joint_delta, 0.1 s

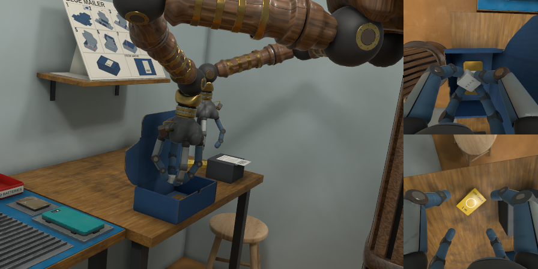R joints 46 89 -110 92 88 -70 -80, 719 -282 900, 0 0 -100, -60 80 0, 126, tips 0 -73 179, 72 0 179, 0 72 179, -72 0 179. L joints 44 96 -117 126 76 -69 -49, 526 189 910, 3 9 -100, 69 72 9, 33, tips 0 25 178, 35 0 178, 0 -28 179, -27 0 179. Torso joints 373. Base. Camera -118 1210 1309, 48 -85 -21, -86 -50 11

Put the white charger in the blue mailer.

R500500500499500500499501t500500500i500500500m500500500r500500500 L493491483481489513493485t500490495i487500495m499514493r511500495 B500500500
